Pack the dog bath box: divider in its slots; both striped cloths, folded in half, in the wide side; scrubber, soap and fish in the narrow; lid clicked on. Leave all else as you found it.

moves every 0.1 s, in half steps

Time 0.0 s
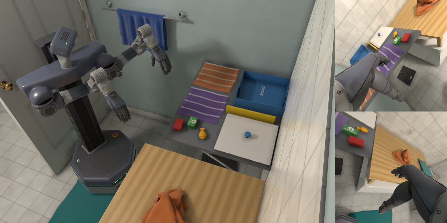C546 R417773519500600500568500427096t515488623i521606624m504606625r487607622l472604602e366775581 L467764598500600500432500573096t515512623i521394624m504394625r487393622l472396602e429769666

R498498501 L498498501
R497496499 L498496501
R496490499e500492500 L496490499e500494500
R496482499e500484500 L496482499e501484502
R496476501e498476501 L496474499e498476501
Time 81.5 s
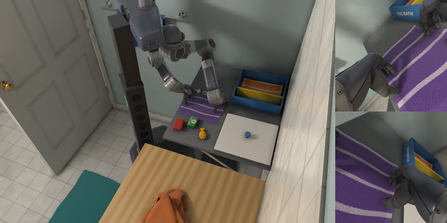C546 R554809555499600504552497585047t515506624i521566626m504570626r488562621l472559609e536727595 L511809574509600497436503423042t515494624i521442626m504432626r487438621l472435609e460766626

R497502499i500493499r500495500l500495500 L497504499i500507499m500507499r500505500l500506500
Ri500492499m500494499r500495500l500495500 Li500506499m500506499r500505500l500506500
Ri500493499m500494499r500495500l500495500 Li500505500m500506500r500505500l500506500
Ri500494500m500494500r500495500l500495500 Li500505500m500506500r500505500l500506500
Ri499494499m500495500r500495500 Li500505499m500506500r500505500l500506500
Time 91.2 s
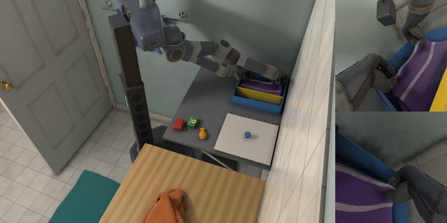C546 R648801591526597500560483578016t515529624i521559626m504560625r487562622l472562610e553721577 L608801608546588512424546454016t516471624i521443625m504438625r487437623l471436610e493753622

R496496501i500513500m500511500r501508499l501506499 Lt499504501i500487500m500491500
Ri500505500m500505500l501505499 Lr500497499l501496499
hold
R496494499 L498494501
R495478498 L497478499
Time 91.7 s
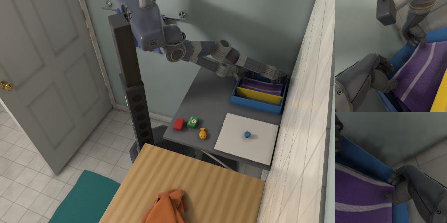C546 R648800591526597501560484578026t515526624i521568625m504567625r488568621l473569609e553720577 L609800608546588512424546454026t515474624i521433625m504432625r487432622l473430609e493753622

R492460495499502498500 L494458496
R481440481499504498500e490460544 L483440493498502501500
R467430467502506499500e486452550 L471432496499504503500
R447450447501510502500e479462548 L463450498500510506500
R430480430499516504500e476482540 L458476502501516508500
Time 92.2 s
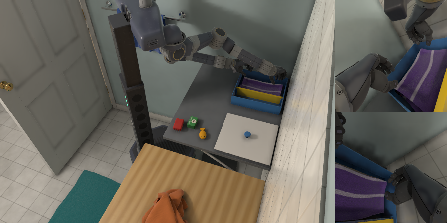C546 R639786582526597499565483574026t515526624i521568625m504567625r488568621l473569609e549711589 L602787607544590509420543459026t515474624i521432625m504432625r487432622l473430609e486757622

R424496423500518506500e477490532 L455490505501518508500
R423498421500518506500e484498521 L453494506501520508500
R423500421499518504500e488498515 L451496507501520508500
R423500421499518504500e493498509 L451496505501518508500
R424498423500518506500e497500503 L451496505502518510500
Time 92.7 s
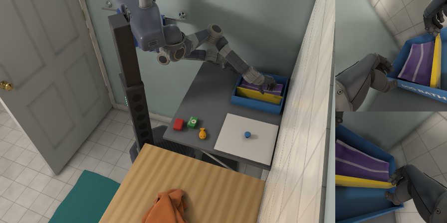C546 R621786562522597496576485563026t515526624i521568625m504567625r488568621l473569609e544709595 L591786608538592503411537473026t515474624i521432625m504432625r487432622l473430609e475763628

R424500423500518506500e498504501 L451496505502518510500
R425500421499518504500e504504494 L451496505501518508500
R425500421499518504500e509506488 L453496504501518508500
R425498423501518504500e512508485 L453496504501520508500
R424500423502518506500e515514478 L451496505499520509500
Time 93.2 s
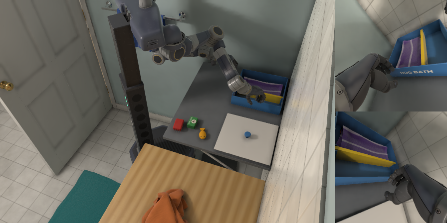C546 R599786539517598493587488547026t515526624i521568625m504567625r488568621l473569609e545710594 L576785609530595497405529491026t515474624i521432625m504432625r487432622l473430609e466766634

R424500423500518506500e518512474 L451496505500518511500
R424498423499518504500e520516467 L453496504502518510500
R425498423501518504500e522522460 L451496505501518508500
R425500423501518504500e524524453 L451496505501518508500
R424500423499518504500e525520446 L453496504502518510500
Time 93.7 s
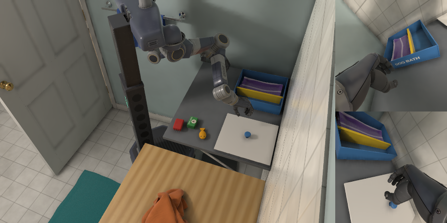C546 R578786518512599491595492531026t515526624i521568625m504567625r488568621l473569609e551716583 L563784610521598493403521508026t515474624i521432625m504432625r487432622l473430609e459768639

R424498423500518506500e523524441 L453496504502518510500
R425498423502518506500e521530433 L451496505501518508500
R425498423501518504500e518530426 L451496505501518508500
R424500423499518504500e514526421 L451498505502518510500
R424500423499518504500e509526418 L453498504500518511500
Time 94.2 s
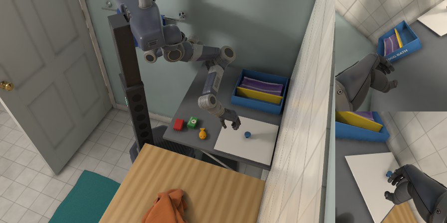C546 R558786496506599490599496514026t515526624i521568625m504567625r488568621l473569609e557723564 L550783610511599492404512525026t515474624i521432625m504432625r487432622l473430609e452768642

R429498426499518504500e504524418 L455496505499518509500
R433498433499516504500e498524422 L457496505501518508500
R448498451501512502500e495518440 L465498504502514506500
R465498468501508502500e497510461 L478500504501508504500
R482500485 L489500504
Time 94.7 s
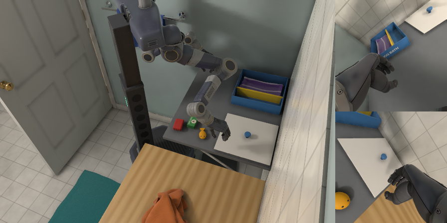C546 R545786482502600490600498503026t515526624i521568625m504567625r488568621l473569609e556728545 L542783611505600492407507537026t515474624i521432625m504432625r487432622l473430609e449768644

L494498502
hold
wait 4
R498498501
hold
hold
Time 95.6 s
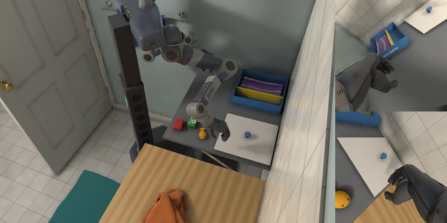C546 R544786482502600490600499503026t515526624i521568625m504567625r488568621l473569609e556729545 L541783611504600492407507537026t515474624i521432625m504432625r487432622l473430609e448768644

B501504498
B502515492
B504531484
L495500510498500501500 B506544476
R496492512 B508551473
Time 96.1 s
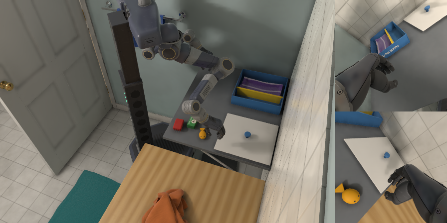C546 R537787488501600491600499499026t515526624i521568625m504567625r488568621l473569609e552729552 L540783618503600492409507541026t515474624i521432625m504432625r487432622l473430609e448768656

B508551473
B507545476
B505532482
B502515491
hold
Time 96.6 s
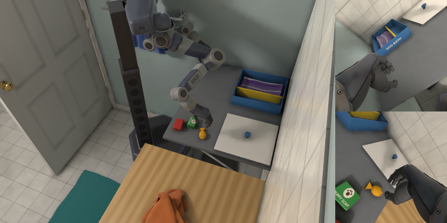C546 R525786505501599489600498491026t515526624i521568625m504567625r488568621l473569609e545729564 L537783634503599490412507547026t515474624i521432625m504432625r487432622l473430609e450768676

hold
hold
hold
R497494510
hold
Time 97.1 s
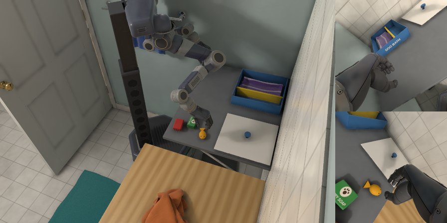C546 R525786503500600490600499491026t515526624i521568625m504567625r488568621l473569609e545729564 L537783632503600491412507548026t515474624i521432625m504432625r487432622l473430609e450768675

L498498501
hold
hold
R498512501496500501500t500498500i500502500m500502500r500502500l500503500
R498526505494500500500t500489500i500510500m500511500r500510500l500510500
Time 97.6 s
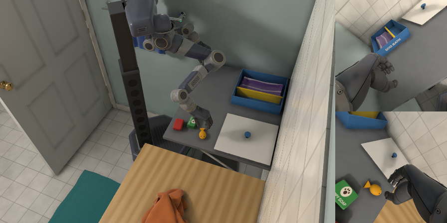C546 R525788503500599489600499491027t515526624i521568625m504568625r488568621l473570609e544729565 L537783632503600491412507548026t515474624i521432625m504432625r487432622l473430609e450768675

R496534508492500501500t500485500i500514500m500515500r500513500l500512500
R495538504490500502500r500511500l500509500
R497540503492500501500m500505500l500505500e497508514
R497542503494500500500l500503500
R498544501
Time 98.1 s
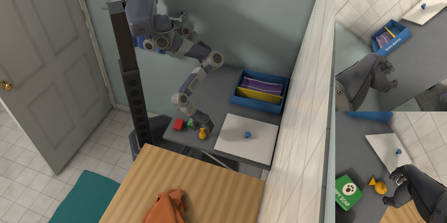C546 R525798503499598482600499491056t515511624i521582625m504582625r488582621l473584609e543733569 L538783632503600491412507547026t515474624i521432625m504432625r487432622l473430609e450768675

R498544501
R499538503
R499530503e497506497
R496516501
R498504501
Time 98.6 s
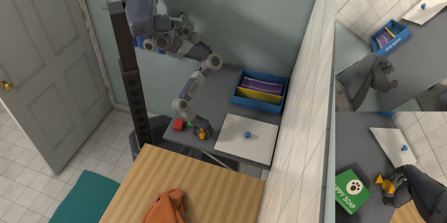C546 R525808503499598482600499491056t515511624i521582625m504582625r488582621l473584609e541736569 L537783632503600491412507547026t515474624i521432625m504432625r487432622l473430609e450769675

hold
hold
R496500501t500505500i500496500m500496500r500496500l500495500
R498504501t500506500i500495500m500495500r500495500
R498504501t500506500i500495500m500495500r500495500l500495500
Rt500504500i500495500m500495500r500495500l500495500
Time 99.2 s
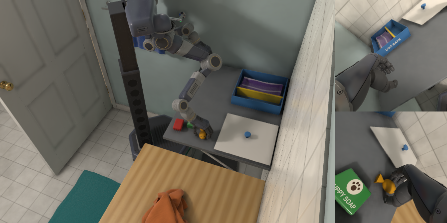C546 R525809503499598482600499491046t515516624i521577625m504578625r488578621l473579609e541736569 L538783632503600491412507547026t515474624i521432625m504432625r487432622l473430609e450769675

Rt500504500i500495500m500495500r500495500l500495500
Ri500495500m500495500r500495500l500495500
Rt500503500i500495500m500495500r500495500l500495500
Rt500503500i500495500m500495500r500495500l500495500
Rt500499500i500499500m500495500r500495500l500495500
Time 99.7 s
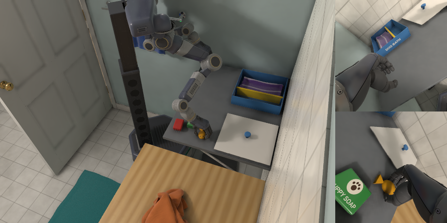C546 R525809503499598482600499491036t515520624i521571626m504570625r488571621l473572609e541736569 L538783632503600491412507547026t515474624i521432625m504432625r487432622l473430609e450769675

Rm500498500r500495500l500495500
Rt500506499i500497499m500500499r500496500
R497496503t501511499i500494499m500499499
R497478503t500508499i500495499
R501458502t500508499i499495499m500497499
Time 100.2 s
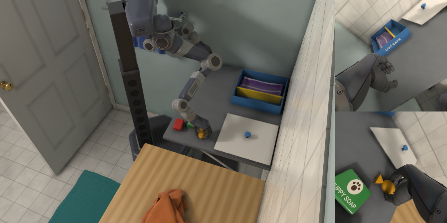C546 R525807503499598482600499491033t515522624i521569625m504569625r488564621l473566609e541736569 L538783632503600491412507547026t515474624i521432625m504432625r487432622l473430609e450769675

R511444507i499494499e516474509
R524438515t501510498i500493498m500496499r500499500l499498500e520464520
R552448526499496498500i500493499r500498500e524458544
R579464537500494500500e521454565
R592474543500494500500e516450575
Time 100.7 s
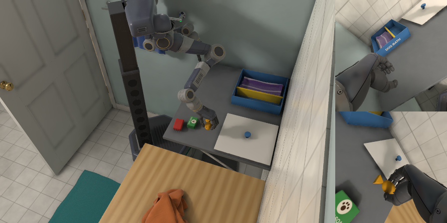C546 R536794509500598482600499494030t515522624i521568625m504568625r488563621l472565609e546726579 L537783632503600491412507547026t515474624i521432625m504432625r487432622l473430609e450769675

R597478546500494500500e510450575
R597482546500494500500e504454569
R597480544499494498500i500493499m500496500r500499500l500499500e500456564
R597480544499494498500e496456554
R597482544500494500500t500510498e494460549
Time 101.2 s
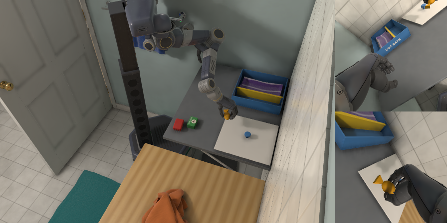C546 R561789520501598482600498498029t515523624i521567626m504567625r488562621l472564609e547713597 L538783632503600491412507547026t515474624i521432625m504432625r487432622l473430609e450768675

R597486546500494500500e493464541
R595488546499494498500e493472532
R595492546499494498500e494474525
R595496546499494498500e495484517
R596500548499494498500t500512498i500493498m501496499r500499500l500499500e497490510
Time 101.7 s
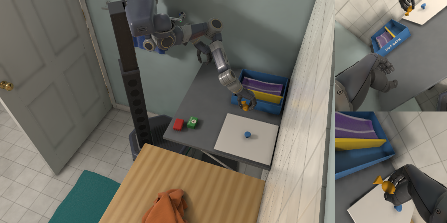C546 R591787533503598482600498505029t515523624i521567626m504566625r488561621l472564609e546706605 L537783632503600491412507547026t515474624i521432625m504432625r487432622l473430609e450768675

R596502548499494498500t500513498i499492498m501495499e499490504
R596502548501494497500t500515497m500495498e503490497
R595500546501494497500i499492498e505498490
R593500545499494498500e508502482
R585502542499494498500i500491498e509504478
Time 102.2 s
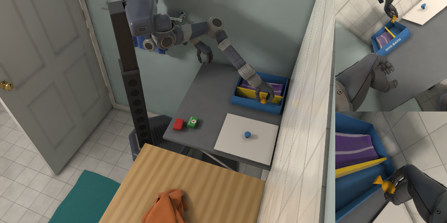C546 R617788546504598482599498511027t515524624i520566625m504566625r488560621l472563609e547704603 L538783632503600491412507547026t515474624i521432625m504432625r487432622l473430609e449768676

R563500535e507506483
R540500522499498498500e505506485
R517498511
R503498503
hold
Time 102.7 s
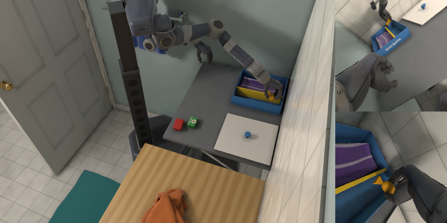C546 R628788552505598482599497513026t515524624i521565626m504566625r488560621l472563609e548705601 L537783632503600491412507547026t515474624i521432625m504432625r487432622l473430609e449768676

hold
hold
hold
R496498499
R494498500
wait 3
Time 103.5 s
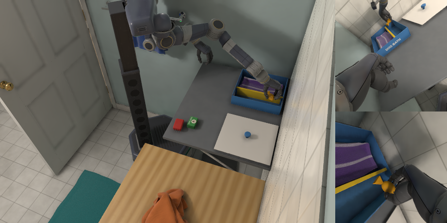C546 R628788551505598482599497513026t515524624i521565626m504566625r488560621l472563609e548705601 L537783632503600491412507547026t515474624i521432625m504432625r487432622l473430609e449768676

R501510504
R504526505501502502500
R501546502
R500558500500502500500
R498560501e498536477
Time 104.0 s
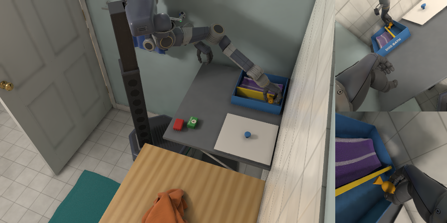C546 R628798552504598482599498511026t515524624i521565626m504566625r488560621l472563609e548711598 L538783632503600491412507547026t515474624i521432625m504432625r487432622l473430609e449768676

R496552501e500530477
R496540501
R498524501
R498510501
hold
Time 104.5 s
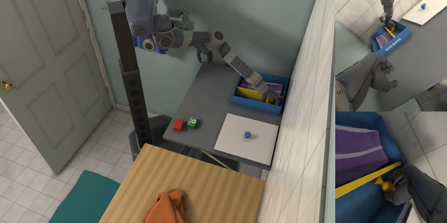C546 R629807552504598482599498511026t515524624i521565626m504566625r488560621l472563609e547717594 L538783632503600491412507547026t515474624i521432625m504432625r487432622l473430609e449768676

hold
hold
R496498501
Rt500509498i500495498m500498499
Rt500503500i500498500m500499500
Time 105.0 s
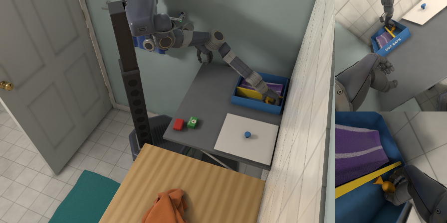C546 R628807552504598482599498511026t515524624i521565625m504566625r488560621l472563609e547717594 L538783632503600491412507547026t515474624i521432625m504432625r487432622l473430609e449768676

Rt500499500i500501500m500501500r500501500l500501500
R498496501t500498500i500502500m500502500r500503500l500503500
Rt500497500i500503500m500503500r500504500l500504500
Rt500497500i500504500m500504500r500505500l500505500
Rt500492500i500511500m500510500r500514500l500513500
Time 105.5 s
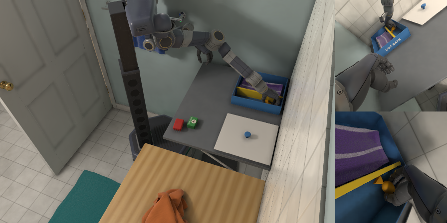C546 R629807552504598482599498511033t514521624i521569626m504569625r488564621l472566609e547717594 L538783632503600491412507547026t515474624i521432625m504432625r487432622l473430609e449768676

Rt500494500i500509500r500514500l500513500
R496498499t501497500l500510500
hold
hold
hold
R498494501
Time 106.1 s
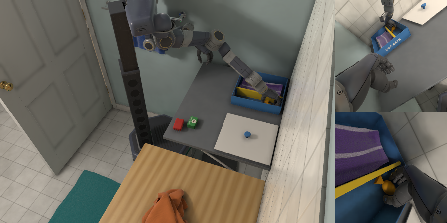C546 R628807552504598482599498511048t515515624i521578626m504578625r488579621l472581609e547717594 L537783632503600491412507547026t515474624i521432625m504432625r487432622l473430609e449768676

R498478501
R496458501
R496430501e503456526
R489410500e503442533
R458422496502508499500e495444544
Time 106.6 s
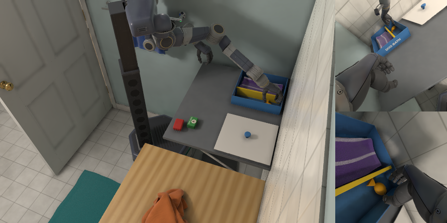C546 R628793552505598482599497511048t515515625i521578626m504578625r488579621l472581609e548708599 L538783632503600491412507547026t515474624i521432625m504432625r487432622l473430609e450769675

R426448490504516499500e485456552
R404474486504520499500e478476552
R394492483504522499500e473494550
R390500482506522500500e475498543
R390502482506522500500e477502536
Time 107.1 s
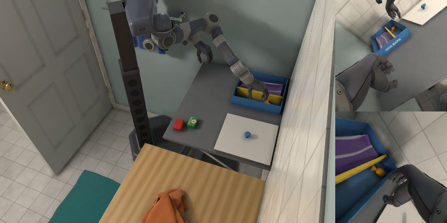C546 R603786548504599486600495493048t515515625i521578626m504578625r488579621l472581609e542702613 L537783632503600491412507547026t515474624i521432625m504432625r487432622l473430609e450768675

R391502482504522499500e477506532
R392500484504522499500e478508527
R391500482504522501500e480512522
R391502482506522500500e483516519
R391504482506520498500e487522511
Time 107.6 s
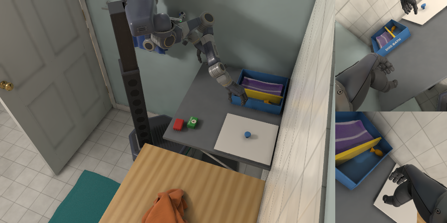C546 R577786544503599489596495474048t515515625i521578626m504578625r488579621l472581609e535705621 L537783632503600491412507547026t515474624i521432625m504432625r487432622l473430609e450768676

R393508479504516499500e491530503
R396512476503510501500e492544496
R395516474501506502500e495554485
R395518474e495564474
R396520471e494572466
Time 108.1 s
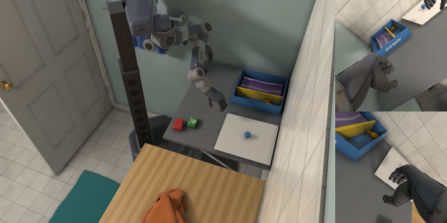C546 R545790537502600491593495463048t515515625i521578626m504578625r488579621l472581609e533718619 L537783632503600491412507547026t515474624i521432625m504432625r487432622l473430609e450768675

R396520471500502500500e493574456
R396520471e490574448
R399520475e486574443
R406518476
R429514481503502501500
